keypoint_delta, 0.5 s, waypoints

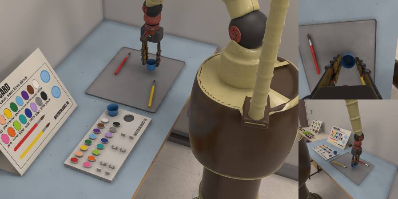R 19 1209 1687, -1 100 0, 91 1 -42, 47. Base. Camera 1284, 0 65 76, 100 -1 0

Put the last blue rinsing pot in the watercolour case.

R470470390504500498496500502 B500499500
